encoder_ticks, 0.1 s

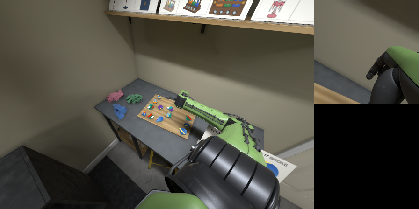R joints -7 59 100 -72 93, 471 -598 189, 29 -27 -92, 30 -88 36, 39, tips 15 9 124, 15 84 126, 6 43 74, -10 40 66. Torso joints 812. Base. Head -40 45. Camera 125 -73 751, 54 -44 -72, -64 -77 -1
1966,2722,3187,1231,3103,39,15,9,124,15,84,126,6,43,74,-10,40,66,812,0,0,2048,1593,2560

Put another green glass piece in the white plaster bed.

2076,2612,3173,1086,3093,40,15,10,125,15,84,126,6,43,74,-10,40,66,812,0,0,2048,1595,2560
